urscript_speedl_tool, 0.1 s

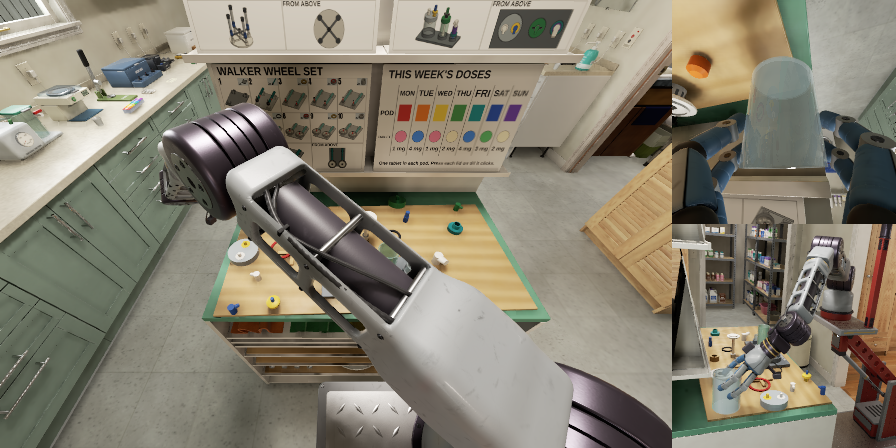R -320 544 626, 18 71 68, -97 0 26, 73, tips 18 -46 147, 18 44 146, -18 44 146, -18 -45 146. Base. Head 0 47. Camera 657, 0 73 68, 100 0 0

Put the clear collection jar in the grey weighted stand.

speedl(in_tool([0.027, -0.193, -0.152, 0.21, -0.01, 0.23]), a=5)
rq_move(136)
set_thumb([0.000, -0.010, 0.000])
set_index([0.000, 0.021, 0.005])
set_middle([0.000, 0.021, 0.005])
set_ring([0.000, -0.021, 0.005])
set_base([0.000, 0.000, 0.00])
set_head([0.00, 0.00])
